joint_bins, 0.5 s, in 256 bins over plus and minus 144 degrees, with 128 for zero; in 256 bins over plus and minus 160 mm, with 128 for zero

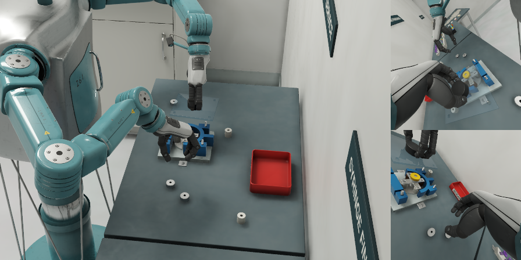R joints 80 59 -86 135 46 -69 61, 420 -173 111, 0 0 -100, 94 35 0, 36, tips 15 21 124, 24 72 125, 7 72 125. L joints 86 41 -87 108 92 -54 -17, 436 68 121, 0 0 -100, -17 99 0, 36, tips 15 -21 124, 24 -72 125, 6 -72 125. Torso joints 343. Base. Camera 600 -1296 1062, -9 79 -61, 99 12 0

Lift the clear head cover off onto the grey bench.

128 128 128 128 128 128 128 95 128 128 128 128 128 128 128 128 128 121 135 130 117 140 124 97 57 128 128 128 128 128 128 128 128 128 128 128 128 128
